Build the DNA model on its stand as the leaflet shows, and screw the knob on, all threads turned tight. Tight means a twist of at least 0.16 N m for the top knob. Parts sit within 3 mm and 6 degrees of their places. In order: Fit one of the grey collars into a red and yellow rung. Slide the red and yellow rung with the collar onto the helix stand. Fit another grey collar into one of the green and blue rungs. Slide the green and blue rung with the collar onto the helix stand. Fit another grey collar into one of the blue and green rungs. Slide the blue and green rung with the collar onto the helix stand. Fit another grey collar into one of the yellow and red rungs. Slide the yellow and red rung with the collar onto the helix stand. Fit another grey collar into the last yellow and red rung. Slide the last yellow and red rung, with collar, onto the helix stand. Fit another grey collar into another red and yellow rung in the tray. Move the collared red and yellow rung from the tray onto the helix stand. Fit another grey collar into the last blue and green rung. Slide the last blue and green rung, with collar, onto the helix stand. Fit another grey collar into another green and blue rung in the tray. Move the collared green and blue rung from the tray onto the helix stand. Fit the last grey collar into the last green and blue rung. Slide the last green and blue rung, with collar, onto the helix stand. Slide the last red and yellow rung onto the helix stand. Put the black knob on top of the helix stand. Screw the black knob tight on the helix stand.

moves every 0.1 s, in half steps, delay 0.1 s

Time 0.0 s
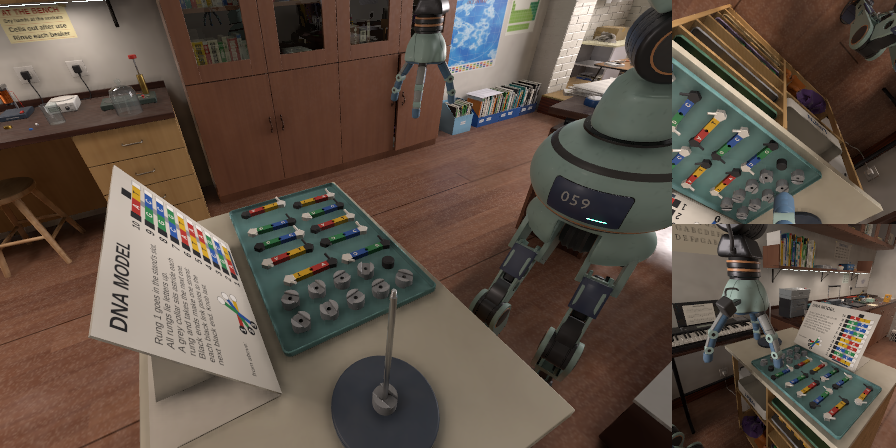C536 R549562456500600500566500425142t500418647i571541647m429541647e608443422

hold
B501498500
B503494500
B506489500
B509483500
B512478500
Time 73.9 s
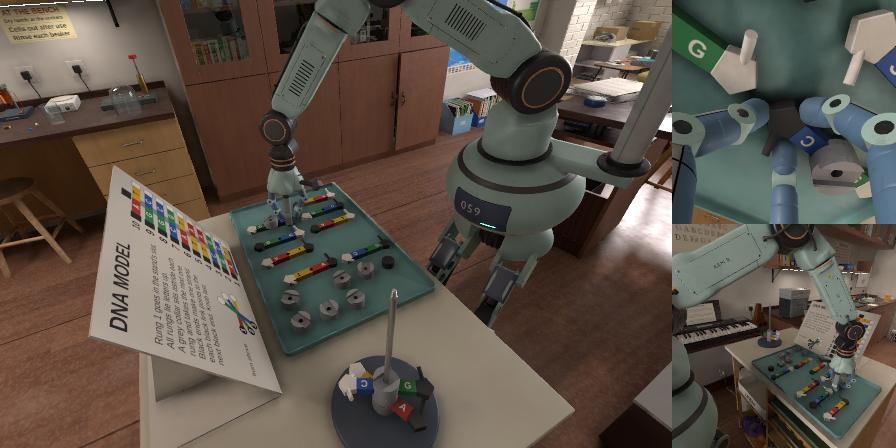C536 R463626429496600498421496439022t500481647i517510647m484510646e521496426

Rt500504499i495497498m502498499
Rt500510497i489493495m508496496
Rt500512496i486492494m511494494
Ri486492493m511494493
R500494500i487491493
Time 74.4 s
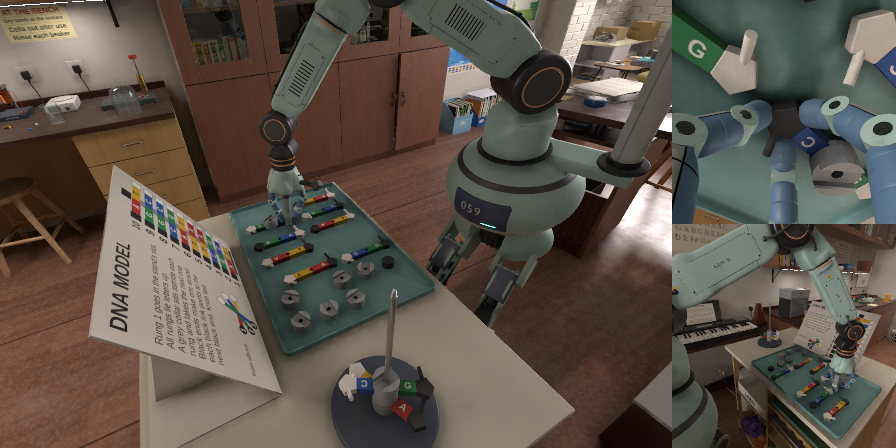C536 R463626429496600498421496439018t500483647i516511647m486508646e521496426

R500486500i486490493m511494494
R500478500t500510495
R500474500t500511495i486490492
R500476500m512495494
R500484500i485490492
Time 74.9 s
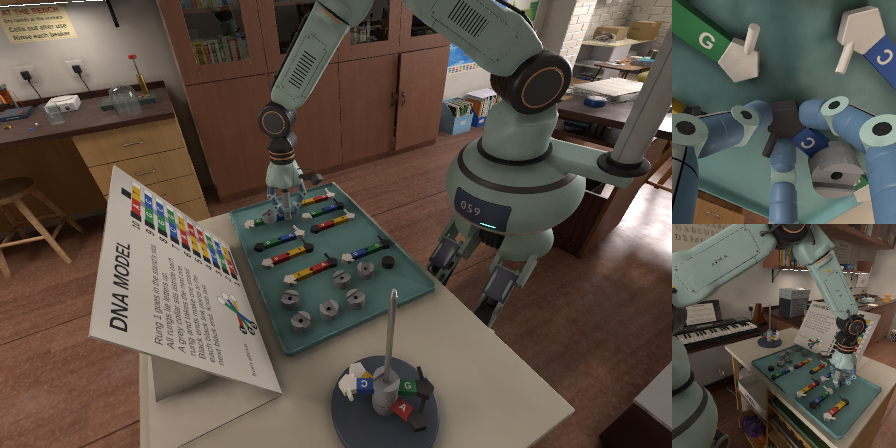C536 R463621429496600498421496439018t500483646i516510647m486507646e523493426

R500490500t500511495
Ri484489491m513494493
Rt500512494
hold
R500500498i483489490m514494493
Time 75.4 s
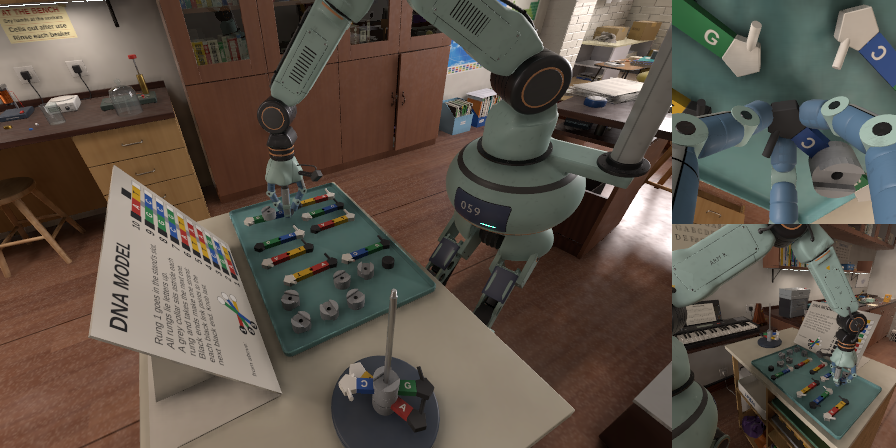C536 R463619429496600498421496439018t500484646i516511647m486508646e524492426

R503496492t500512494i483488490
R507488481t500513494m515494492
R514478464500498500500
R523472449498496500500
R530462432498496500500
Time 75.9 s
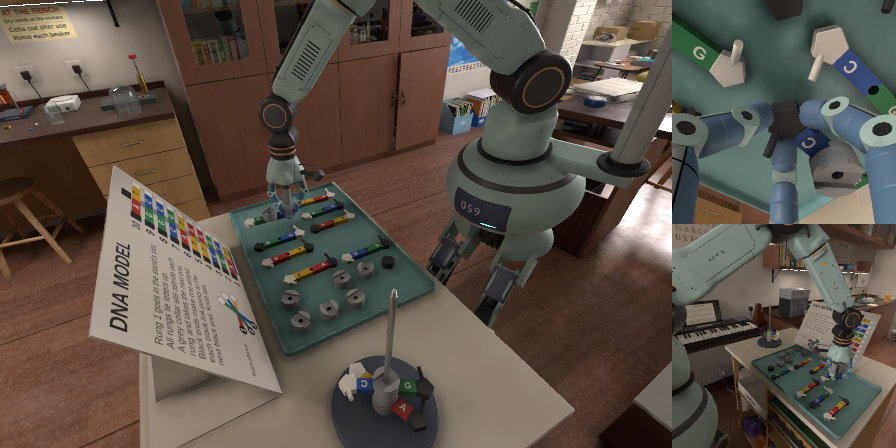C536 R465616423496600498421496438018t500484646i516511647m487508646e526489424

R534454419
R535448413500496500500
R538448409498494500500
R540448409
R538446409498496498500
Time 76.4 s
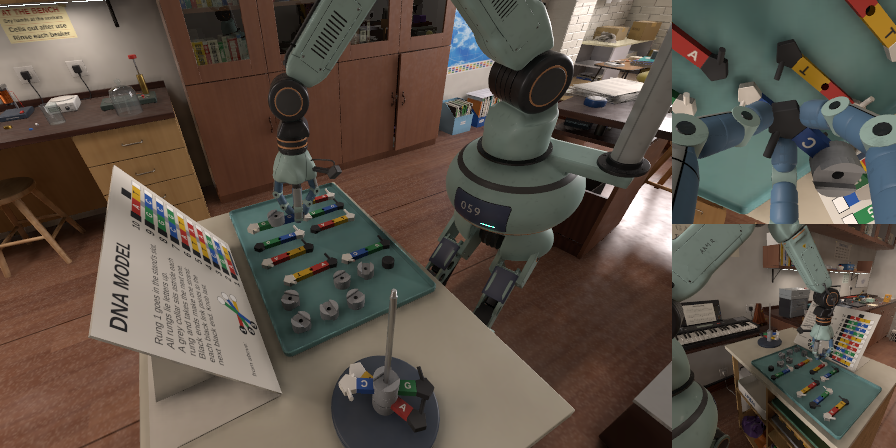C536 R475603400495600497424495435018t500484646i516511647m487508646e537479415

R538446409498496498500
R538448409498496500500
R538446407498494500500
R539446405
R538446407498496500500
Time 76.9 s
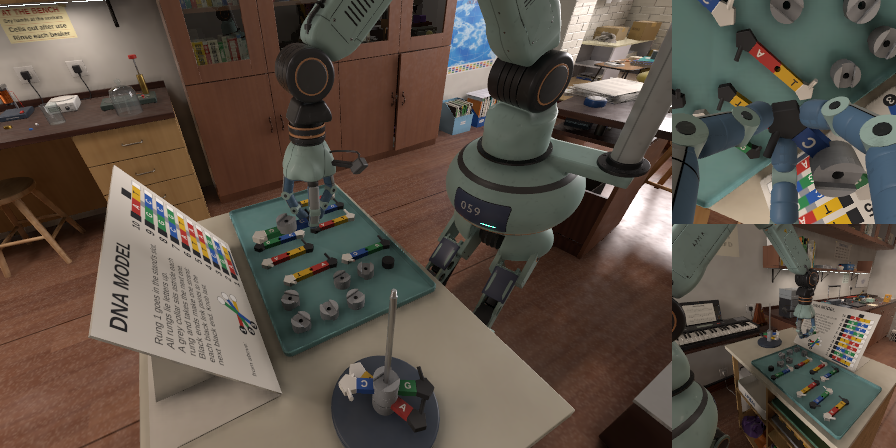C536 R484589377496600497426495433018t500484646i516511647m487508646e550472407

R538448407498496498500i482488489m515495493
R538448409498496498500
R538448409498494500500
R538446407
R538446407498496500500
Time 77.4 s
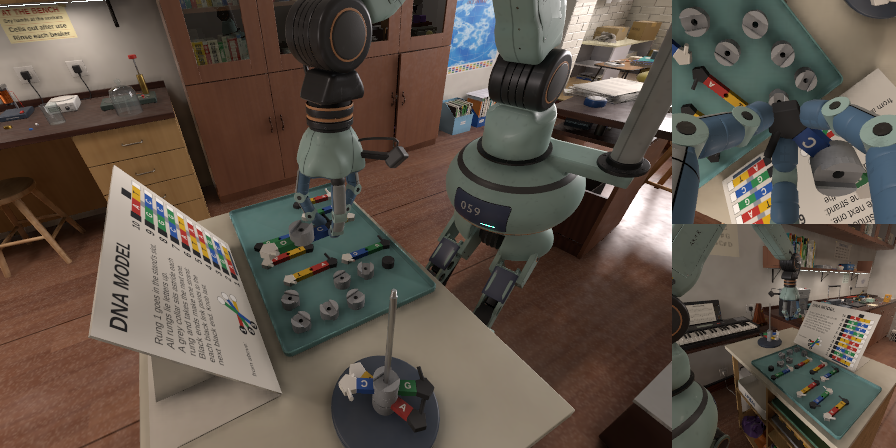C536 R496573349496600496429494429018t500484646i516511647m487509646e558469402

R538446407498494500500
R538448411
R536448411498496498500
R535450415498496498500
R531460428498496500500
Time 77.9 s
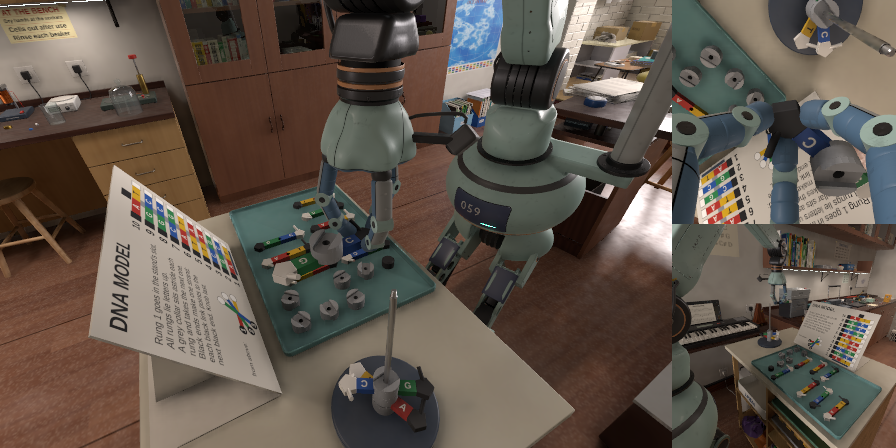C536 R506558324497600495432494427018t500484646i516511647m487509646e562471393

R524468441
R517476458498498500500
R510486475
R504492489
R501498496498500500500
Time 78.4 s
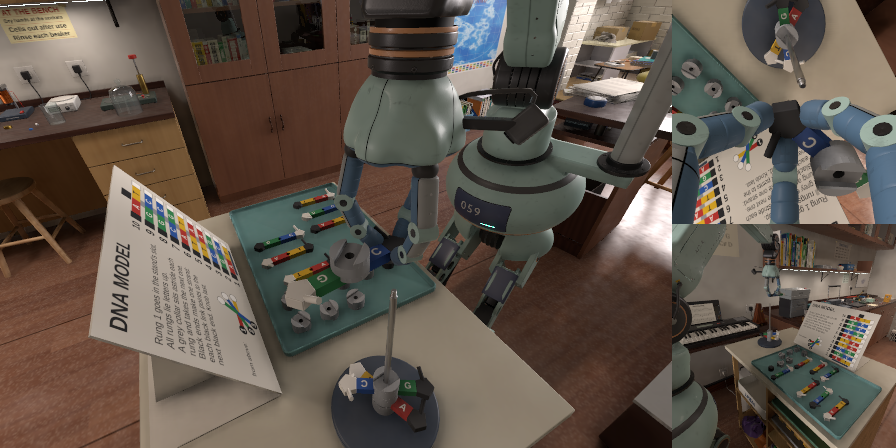C536 R512552312497600494434494426018t500484646i516511647m487509646e563475387

R500500500
hold
R502502500
R511508504
R523516506
